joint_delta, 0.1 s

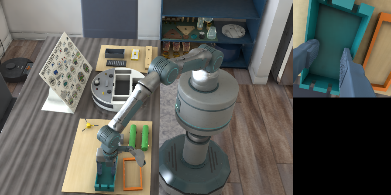R joints -49 65 55 0 60 -40, 492 552 791, 0 -1 -100, -100 2 0, 46. Torso joints 129. Base. Camera 337 1475 2103, 0 -74 -67, -100 -2 2

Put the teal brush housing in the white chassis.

R500498500499502500504
